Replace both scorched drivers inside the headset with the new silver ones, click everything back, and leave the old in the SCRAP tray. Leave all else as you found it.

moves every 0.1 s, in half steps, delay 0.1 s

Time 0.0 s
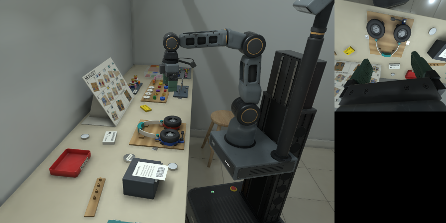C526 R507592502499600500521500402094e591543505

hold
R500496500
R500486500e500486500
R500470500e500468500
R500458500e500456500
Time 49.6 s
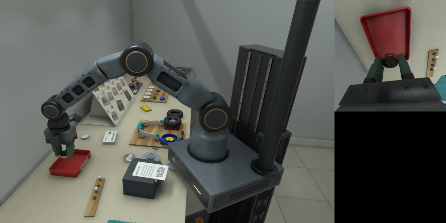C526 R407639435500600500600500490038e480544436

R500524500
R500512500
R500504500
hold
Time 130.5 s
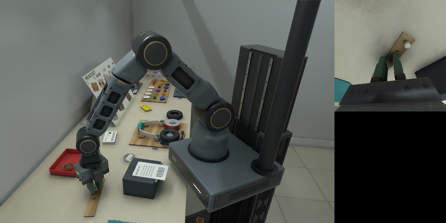C526 R442651405500600500572500569018e491534420

R505460507500504500524
R516444528500510500500
R530446552500516500500
R544460574500518500500
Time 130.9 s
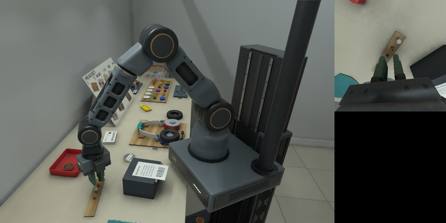C526 R444643409499600500576501565018e496530423

R554478589500518498500
R559492594502520498500
R559498596502520500500
R559500596500520500500
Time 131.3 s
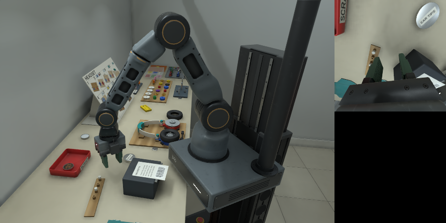C526 R455639428500600500584500554042e505522432

R559502594500520500500
R559502596502520500500
R557500595502520500500
R557500597500520498500
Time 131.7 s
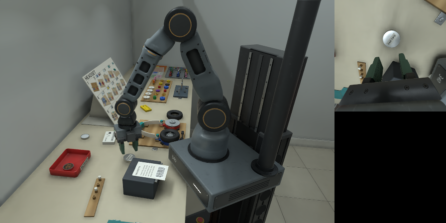C526 R468639448499600500591501541042e512518440

R559500596500520498500
R559500596502518500500
R559500596502520500500
R557500597502520500500
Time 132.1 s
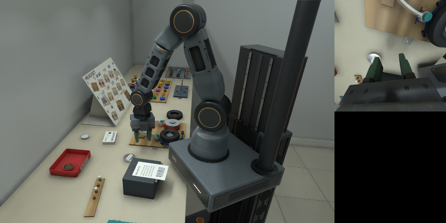C526 R480639468500600499596501528042e519516448

R557500597502520500500
R557500599502520500500
R557500599502520498500
R557502599502518498500
